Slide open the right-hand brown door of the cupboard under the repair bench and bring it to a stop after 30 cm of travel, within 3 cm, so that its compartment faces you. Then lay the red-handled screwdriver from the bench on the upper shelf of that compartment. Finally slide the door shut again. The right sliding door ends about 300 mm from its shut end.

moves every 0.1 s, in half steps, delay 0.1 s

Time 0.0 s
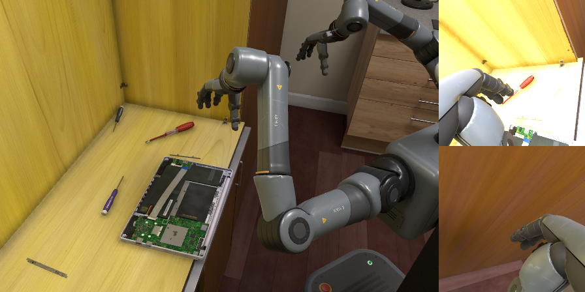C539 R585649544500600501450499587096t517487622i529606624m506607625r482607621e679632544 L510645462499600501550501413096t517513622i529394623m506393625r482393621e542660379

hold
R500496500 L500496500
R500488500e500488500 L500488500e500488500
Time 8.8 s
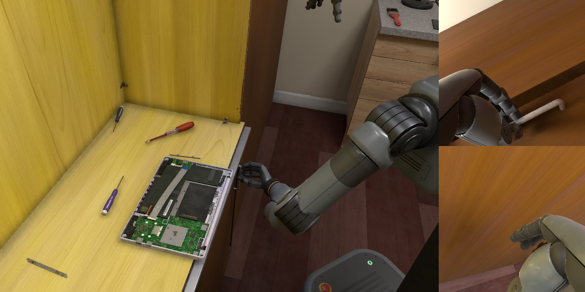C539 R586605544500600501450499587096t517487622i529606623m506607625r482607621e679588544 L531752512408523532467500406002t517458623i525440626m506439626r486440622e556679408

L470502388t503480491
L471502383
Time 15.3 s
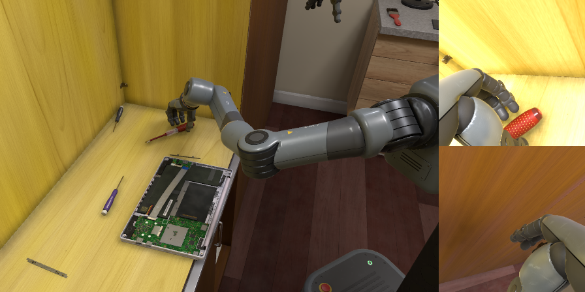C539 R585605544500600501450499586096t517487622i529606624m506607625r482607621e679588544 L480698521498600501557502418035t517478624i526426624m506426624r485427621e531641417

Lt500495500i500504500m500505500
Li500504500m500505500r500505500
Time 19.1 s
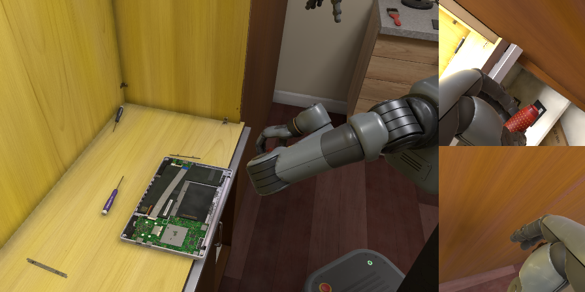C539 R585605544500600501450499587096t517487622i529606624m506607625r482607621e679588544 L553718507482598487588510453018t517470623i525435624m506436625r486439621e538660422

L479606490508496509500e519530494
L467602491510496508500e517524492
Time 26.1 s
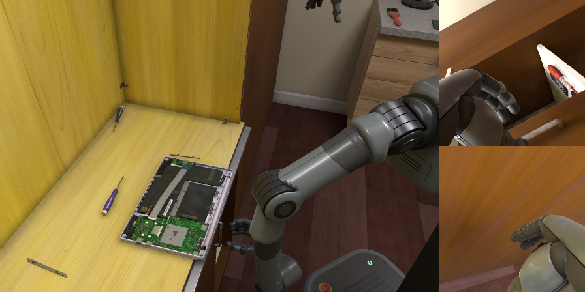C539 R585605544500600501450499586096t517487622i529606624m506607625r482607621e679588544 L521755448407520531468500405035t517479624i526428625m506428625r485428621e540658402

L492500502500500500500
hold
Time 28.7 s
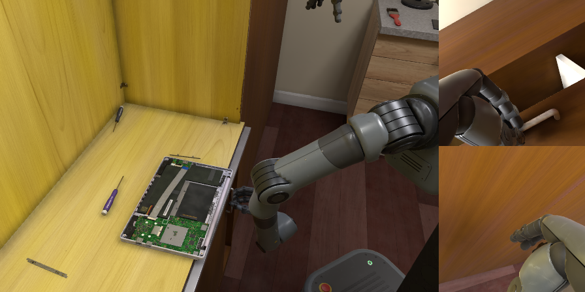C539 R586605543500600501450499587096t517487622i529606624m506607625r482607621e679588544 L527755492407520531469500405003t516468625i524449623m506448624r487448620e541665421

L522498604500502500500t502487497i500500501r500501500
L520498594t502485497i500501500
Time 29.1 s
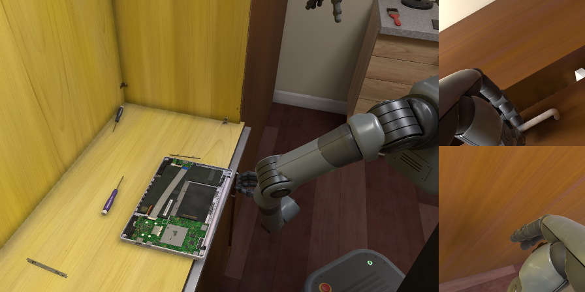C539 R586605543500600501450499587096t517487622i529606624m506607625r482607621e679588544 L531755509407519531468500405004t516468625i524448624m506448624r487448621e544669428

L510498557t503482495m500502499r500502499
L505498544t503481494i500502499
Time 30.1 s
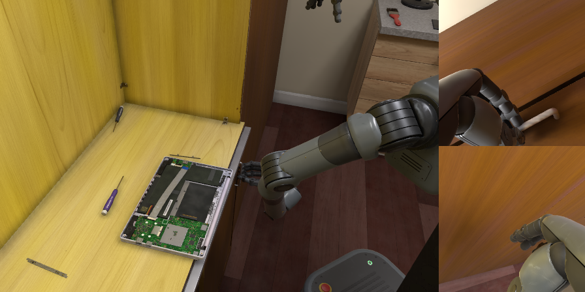C539 R586605543500600501450499586096t517487622i529606624m506607625r482607621e679588544 L534755521407520531468500405002t516467624i524449623m506448623r487448621e549672436

L497498513t504473490m500506497
L497498513t504472490i499507497
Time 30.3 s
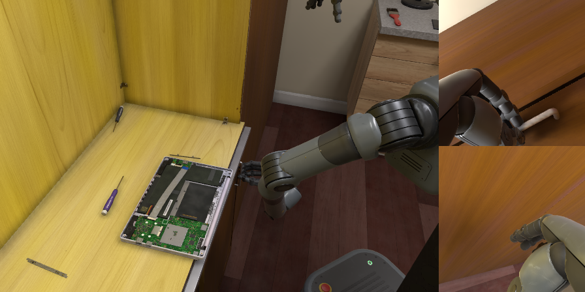C539 R586605543500600501450499586096t517487622i529606624m506607625r482607621e679588544 L534755521407520531468500405002t516467624i524450623m506448623r487448621e549672437

L497498513
L497498513
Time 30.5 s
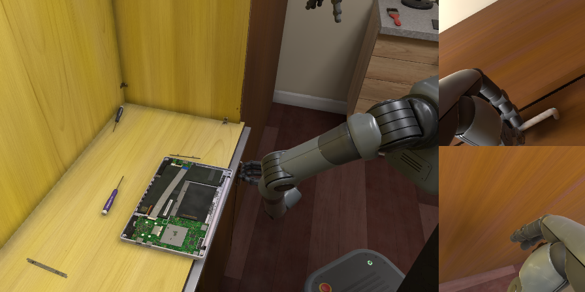C539 R586605543500600501450499586096t517487622i529606624m506607625r482607621e679588544 L535755522407520531468500405002t516467624i524450623m506448623r487448621e549672437

L497498513
L497498513
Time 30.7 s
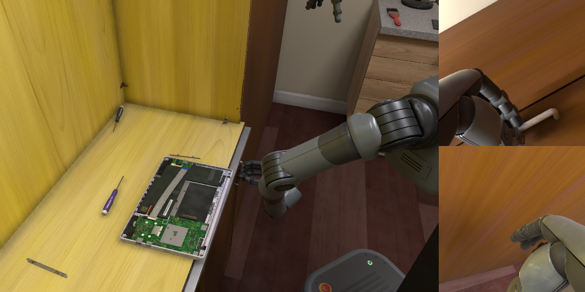C539 R586605543500600501450499586096t517487622i529606624m506607625r482607621e679588544 L535755522407520531468499405002t516467625i524450623m506448623r487448621e549672437

L497498515
hold
Lt505471489i500505498r500503499
hold
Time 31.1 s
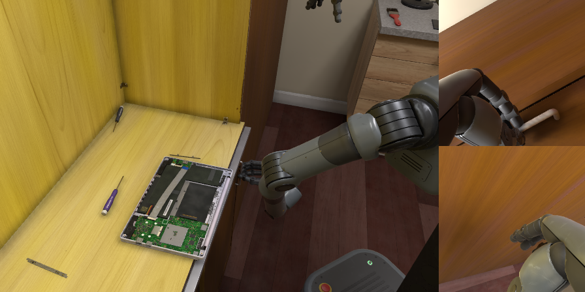C539 R586605543500600501450499586096t517487622i529606624m506607625r482607621e679588544 L535755522407520531469499405002t516468625i524451623m506449623r487449621e549672437

hold
L496496511t502485496i500502499m500502499r500501499
L495498507t499500500i500500499m500501500r500499500
R498502502 L495498503t500501500i500499500m500499500
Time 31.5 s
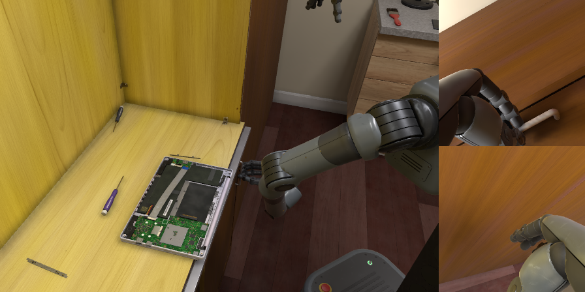C539 R586605543500600501450499587096t517487622i529606624m506607625r482607621e679588544 L535755522407520531468499405003t516469625i524450623m506449623r487449621e549672437

L494498499t500501500i500498500m500498500r500498500
R500500500 Lt500500499i500497501m500497500r500497500
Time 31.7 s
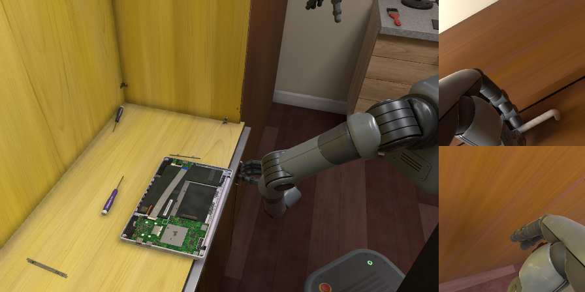C539 R586605544500600501450499587096t517487622i529606624m506607625r482607621e679588544 L534755523407520531468500405006t515471625i524449623m506448623r487448621e549672437

Lt500501499i500497500m500496500r500496500
L505500495t501505499i501490501m500490501r499489500
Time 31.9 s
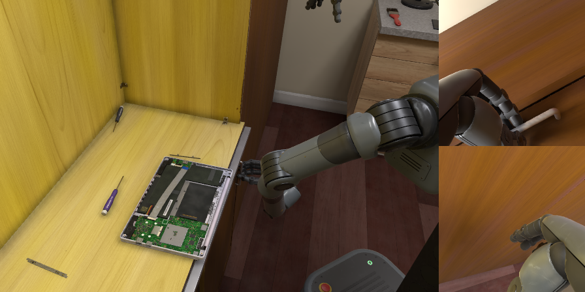C539 R586605544500600501450499587096t517487622i529606624m506607625r482607621e680588544 L534755523407520531468500405008t515471625i524448623m506446623r487446621e549672437

L517500492t501509499i501484502m500487501r499484500
L532500489t501512499i502480502m500482501r498481500
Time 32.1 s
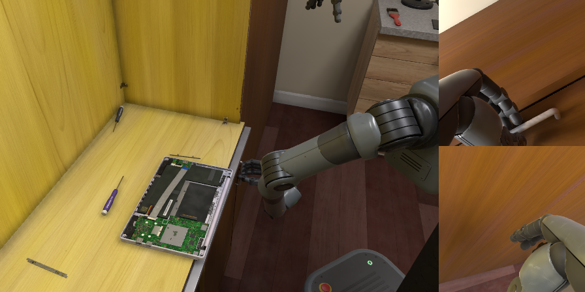C539 R586605544500600501450499586096t517487622i529606624m506607625r482607621e679588544 L535755522407520531468500405015t516474624i524443623m506441623r486441621e549672437

L549500488i502484501m500485501
L564498484t500505500i501490500m500489501r499492500
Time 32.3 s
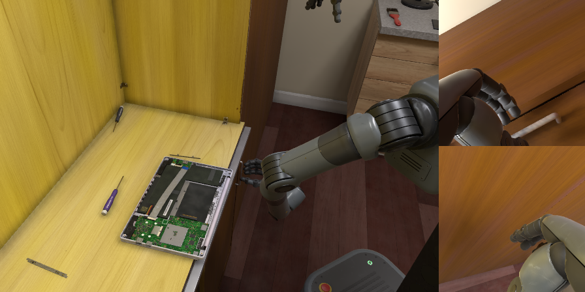C539 R585605544500600501450499586096t517487622i529606624m506607625r482607621e679588544 L539755521407520531468500405034t516481624i526430625m506431624r485428621e549672436

L574500482m500495500e516516499
L572500483e519516502
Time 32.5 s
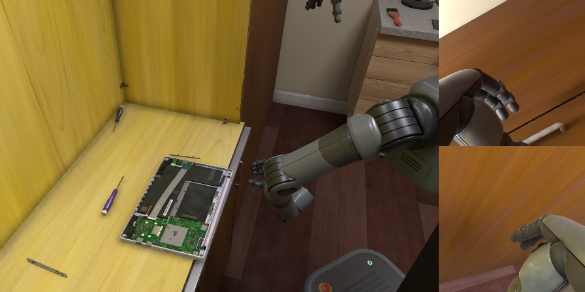C539 R585605544500600501450499586096t517487622i529606624m506607625r482607621e679588544 L547755519407520531468500405043t516484624i526424625m506424625r485424621e550674435

L562500485
R500500500 L549500488
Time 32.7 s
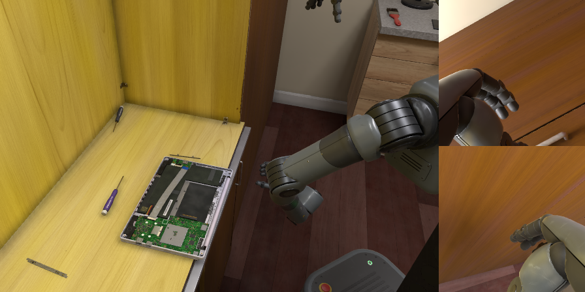C539 R586605544500600501450499586096t517487622i529606624m506607625r482607621e679588544 L554755517407520531468500405045t516484624i526423625m506423624r485423621e552676435

L531500491
L516500497
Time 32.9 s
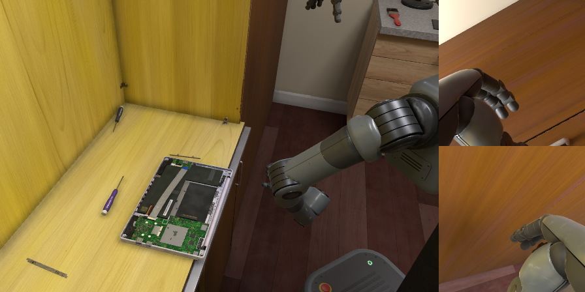C539 R586605544500600501450499587096t517487622i529606624m506607625r482607621e679588544 L559755516407520531468500405045t516484624i526423625m506423624r485423621e555678435

hold
hold
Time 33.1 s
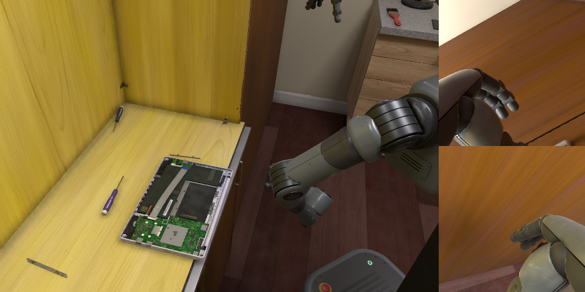C539 R585605544500600501450499587096t517487622i529606624m506607625r482607621e679588544 L560755515407519531468500405045t516484624i526423625m506423624r485423621e555678435

hold
hold
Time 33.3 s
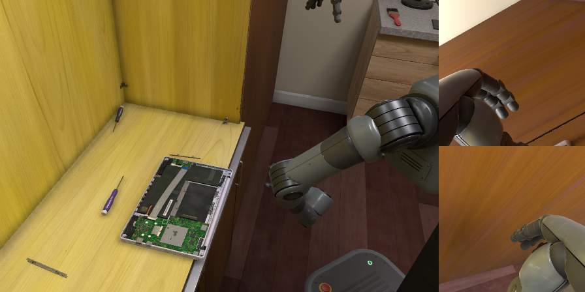C539 R585605544500600501450499587096t517487622i529606624m506607625r482607621e679588544 L560755515407519531468500405045t516484624i526423625m506423624r485423621e555678435

hold
hold
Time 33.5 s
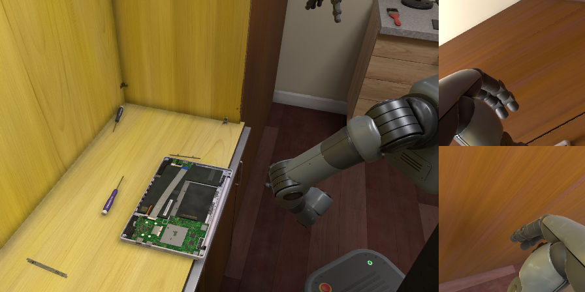C539 R585605544500600501450499586096t517487622i529606624m506607625r482607621e679588544 L560755515407520531468500405045t516484624i526423625m506423624r485423621e555678435

hold
hold
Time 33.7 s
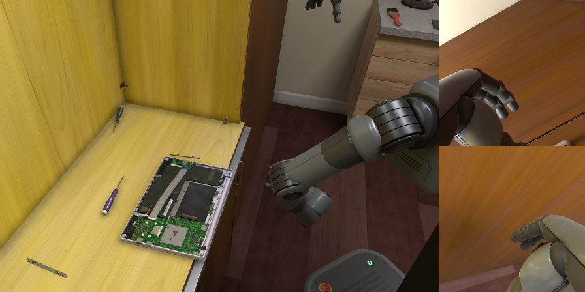C539 R585605544500600501450499586096t517487622i529606624m506607625r482607621e679588544 L560755515407520531468500405045t516484624i526423625m506423624r485423621e555678435

done
